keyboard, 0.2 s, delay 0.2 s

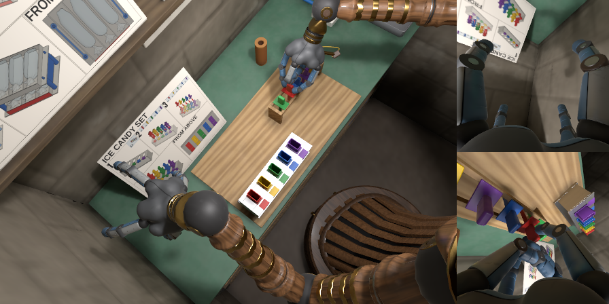R 102 1057 586, -33 85 -41, -53 -53 -66, 0, tips 0 35 115, 20 0 181, 0 -7 139, -20 -1 181. L -299 788 136, -68 71 20, 41 59 -69, 195, tips 0 110 179, 110 0 179, 0 -110 179, -110 0 179. Base. Camera 1211, -11 94 31, 99 11 0

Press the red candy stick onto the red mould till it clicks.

R> a5 r42 s13
